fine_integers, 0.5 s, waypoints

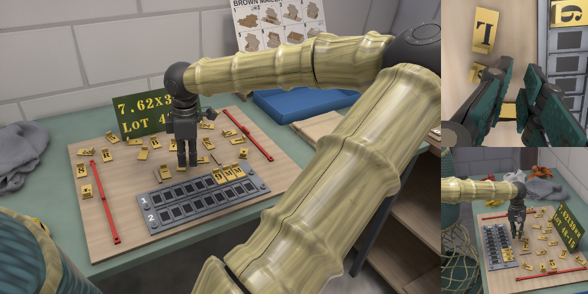R 641 -79 67, 0 -1 -100, -95 -30 0, 16. Base. Camera -9 -295 632, 78 15 -61, 20 -98 2
64121,-7895,6689,25332,-18501,84,1599,0,0,0

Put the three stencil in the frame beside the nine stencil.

65744,7833,6642,15528,-27314,17,1600,-10,0,-8
